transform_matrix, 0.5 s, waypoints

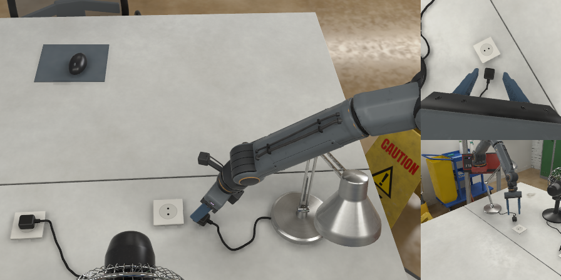R 725 370 87, 38 6 -92, 14 -99 -1, 72. Camera 239 978 1261, 40 -51 -76, -76 -65 4
matrix: 0.915 0.139 0.379 0.725 0.124 -0.990 0.064 0.370 0.385 -0.011 -0.923 0.087; gripper: 0.072

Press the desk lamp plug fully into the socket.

matrix: 0.912 0.139 0.386 0.725 0.126 -0.990 0.060 0.373 0.391 -0.006 -0.921 0.043
